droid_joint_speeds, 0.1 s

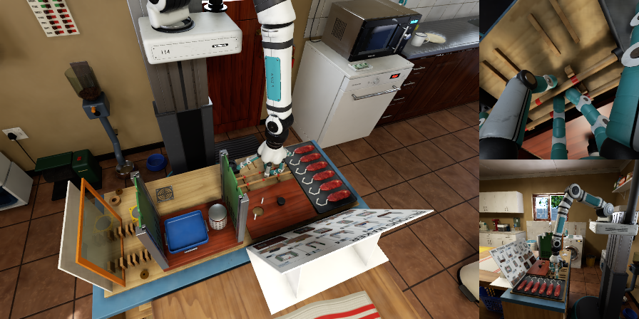R joints -30 64 103 1 13 30, 462 234 36, -1 0 -100, 100 0 -1, 20, tips 0 -18 147, 113 -36 129, 11 14 147, -10 14 146, -112 -36 129. Torso joints 987. Base. Camera 940 -98 757, -60 25 -76, 35 94 4

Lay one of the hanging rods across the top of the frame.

[0.00, 0.00, 0.00, 0.00, 0.00, 0.00, 0.89, 0.000, 0.021, -0.003, 0.000, 0.000, 0.000, -0.013, -0.008, -0.003, 0.007, -0.018, -0.003, 0.000, 0.000, 0.000, 0.000, 0.000, 0.000, 0.00]
